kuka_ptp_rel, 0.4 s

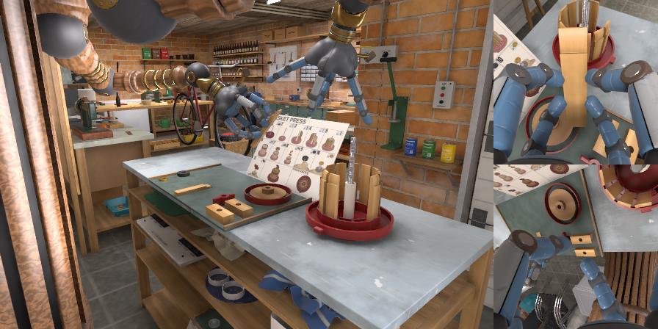R joints 60 97 -86 120 -74 65 35, 611 -144 356, 10 44 -89, -90 -34 -27, 28, tips 0 -24 179, 144 0 160, 0 23 179, -145 0 158. L joints 67 74 -100 135 -115 40 -38, 584 43 274, 37 -73 -58, -47 -68 55, 39, tips 0 29 177, 30 -3 177, 3 -29 177, -29 2 176. Torso joints 469. Base. Camera -117 -721 439, 61 74 -27, 77 -64 -2

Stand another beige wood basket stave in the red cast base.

R: PTP_REL {A1 -3.86, A2 2.08, A3 -3.28, A4 -0.96, A5 4.16, A6 -8.32, A7 40.48}
R: GRIP(27.3)
L: PTP_REL {A1 0.03, A2 0.00, A3 -0.02, A4 0.05, A5 -0.05, A6 0.00, A7 0.03}
L: GRIP(23.2)
